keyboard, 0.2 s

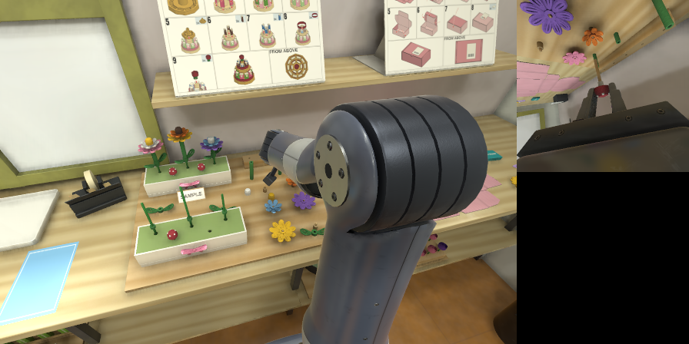R 111 444 592, 30 61 73, -92 0 38, 25. Base. Head -14 41. Camera 634, 0 66 75, 100 0 0

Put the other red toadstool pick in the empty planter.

> a31 r2 s36 q3 x6
